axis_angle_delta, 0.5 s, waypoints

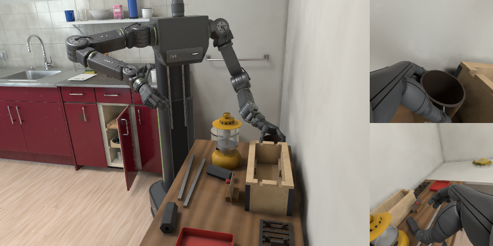R 505 -223 271, 33 74 -59, 91 -41 0, 53, tips 13 6 104, 20 73 106, 5 73 105, -8 34 55, -18 33 50. L 621 190 66, 71 -42 -57, -51 -86 0, 77, tips 13 6 104, 18 -85 106, 3 -82 105, -10 -80 102, -23 -81 89. Base. Camera 1563 -506 624, -88 30 -37, 34 94 -5

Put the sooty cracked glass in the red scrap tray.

right position: 0.0 0.0 0.0; thumb: 0.0 0.0 0.0; index: 0.0 0.0 0.0; middle: 0.0 0.0 0.0; ring: 0.0 0.0 0.0; little: 0.0 0.0 -0.1
left position: -0.1 0.0 2.1; gripper: 5.8; thumb: 0.0 -2.5 0.3; index: 0.0 1.5 0.1; middle: 0.0 0.8 0.0; ring: 0.0 0.2 0.0; little: 0.0 0.3 0.1
base: 0.0 0.0 0.0
